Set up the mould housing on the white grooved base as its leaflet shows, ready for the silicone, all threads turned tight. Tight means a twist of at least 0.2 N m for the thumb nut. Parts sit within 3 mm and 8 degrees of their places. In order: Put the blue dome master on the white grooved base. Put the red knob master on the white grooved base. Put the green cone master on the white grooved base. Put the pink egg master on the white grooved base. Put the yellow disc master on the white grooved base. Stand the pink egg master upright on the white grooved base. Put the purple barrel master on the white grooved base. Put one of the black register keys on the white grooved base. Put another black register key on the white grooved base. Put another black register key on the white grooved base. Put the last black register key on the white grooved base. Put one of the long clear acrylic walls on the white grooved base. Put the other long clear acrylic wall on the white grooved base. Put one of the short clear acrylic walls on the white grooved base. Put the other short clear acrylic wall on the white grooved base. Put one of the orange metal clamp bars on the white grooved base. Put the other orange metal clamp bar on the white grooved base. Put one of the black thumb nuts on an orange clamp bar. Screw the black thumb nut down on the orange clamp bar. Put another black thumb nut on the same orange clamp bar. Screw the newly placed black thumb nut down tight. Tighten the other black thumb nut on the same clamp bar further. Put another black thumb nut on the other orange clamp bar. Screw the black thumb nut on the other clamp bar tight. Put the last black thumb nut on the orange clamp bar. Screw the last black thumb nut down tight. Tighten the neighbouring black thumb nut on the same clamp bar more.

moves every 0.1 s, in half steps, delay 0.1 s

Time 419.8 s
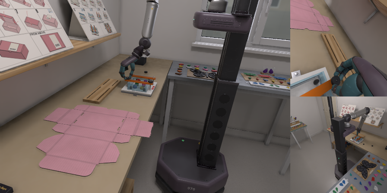C525 R477608547500600499408500461017t515530624i524564625m506561625r490543556l478542551e514473588

hold
hold
hold
R503498495502494501500t505519494i497490497m500493497
R503498495500486500500t499500500i499500500m500499500
R503498495500474500500t500498500i500502500m500502500
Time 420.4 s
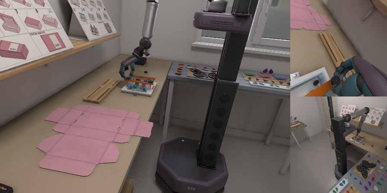C525 R477608547500600500407499463018t515530624i524564626m506562625r490543556l478542551e513473586

R503498495500460500500t501496500i501504500m500504500
R504500493500436500500t501493500i500508500m500509500r500499502l500499501e564552614
R505500496500416500500t501493500i500506500m500508500r500496504l500500503
R500500504502402501500t500496500i499503500r500499505l500499503e651660667
R494494515501396503500t501500500m500501500r500499503l501498506e642676617
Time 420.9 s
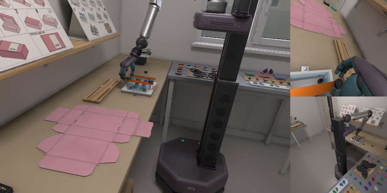C525 R478609544501600499429500430035t515521624i525572626m506571625r490541559l478541553e521480601

R494492515501390503500t500501500r500501504
R499494506497380501500l500500503
R502498501497370501500r500500503l500500502
R503500499498362499500r500500502
R504498497498362499500
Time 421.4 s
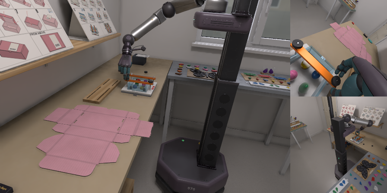C525 R477608547499600500514500401035t515522624i524571626m506571625r490541564l478539559e535509609

R504496497498394499500r500499501
Rr500499501
R503498499501476498500r500499501
hold
hold
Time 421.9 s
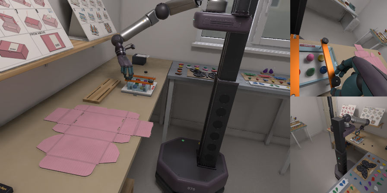C525 R477608547500600499558499418035t515522624i524571626m506571625r490540566l478539559e526510598

hold
R503498499502502501500t500505500i500494500m500495500
R503498499502504501500
R503498499500506500500t500505500i500494500m500495500
R502498501500510500500t500504500i500494500m500495500
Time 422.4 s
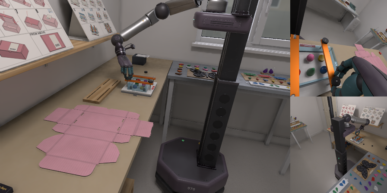C525 R477608546500600500556500417025t515526624i524566626m506567625r490540566l478539559e526510598

R502498501500520500500t500504500i500494500m500495500
R502498501499534502500t500499500i500499500m500495500
R502500501499550502500t500501499i499497499m500499499
R502500501500562500500t502515496i498491497m500494497r500500499l501500499
R502500501500570500500t504529490i497484495m500488494r500500497l501500497
